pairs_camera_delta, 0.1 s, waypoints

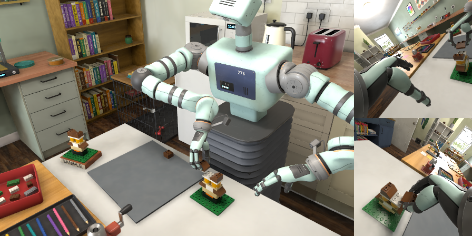R 90 160 959, 26 93 27, -69 37 -62, 27, tips 13 18 104, 17 57 105, 3 58 105. L 256 193 750, -31 72 62, 93 10 35, 81, tips 13 10 103, 18 -89 104, 3 -90 105. Base. Camera 739, -5 -88 -48

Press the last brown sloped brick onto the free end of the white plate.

R: position x=+9 y=+7 z=-5 rotation rx=-0.6 ry=+1.1 rz=+0.5 grip=-15 thumb thumb_x=+1 thumb_y=+12 thumb_z=-2 index index_x=+0 index_y=-8 index_z=-2 middle middle_x=+0 middle_y=-3 middle_z=-1 | L: position x=+0 y=-1 z=+0 rotation rx=+0.3 ry=+0.1 rz=-0.2 thumb thumb_x=+0 thumb_y=+0 thumb_z=+0 index index_x=+0 index_y=+0 index_z=+0 middle middle_x=+0 middle_y=+0 middle_z=+0 | base forward=+1 left=+1 turn_left=+0.0
